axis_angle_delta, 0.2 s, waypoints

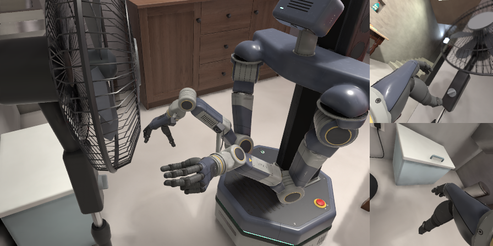R 457 -241 470, 1 2 -100, 74 -67 -1, 96, tips 15 -12 123, 21 106 124, 4 106 125, -13 107 122, -28 104 102. L 580 136 687, 96 -26 0, -23 -84 -49, 81, tips 15 1 125, 24 -94 125, 6 -95 126, -10 -41 66, -21 -39 60. Camera 763 594 1184, -37 -73 -57, -89 45 0

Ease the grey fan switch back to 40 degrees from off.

done
